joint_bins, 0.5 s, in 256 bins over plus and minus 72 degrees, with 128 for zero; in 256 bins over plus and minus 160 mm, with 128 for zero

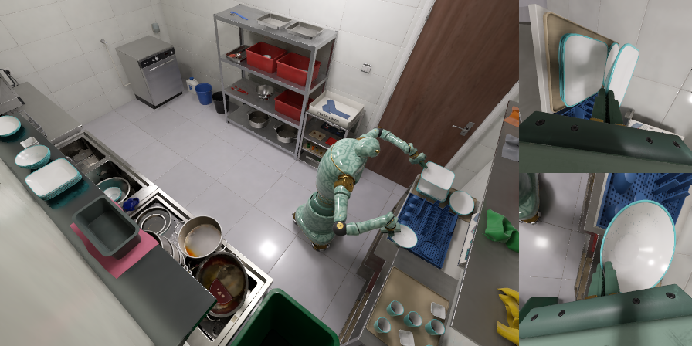R joints 64 77 -39 120 117 -100 137, 479 -350 987, 35 19 -92, 85 34 40, 2. L joints 46 75 -32 115 62 -52 -43, 601 390 995, 86 -10 -50, 49 -13 86, 3. Torso joints 253. Base. Camera 98 -1433 2499, -31 56 -76, 87 49 1

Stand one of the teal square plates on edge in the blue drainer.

128 128 128 128 128 128 128 0 165 89 110 128 120 60 123 0 128 128 128 128
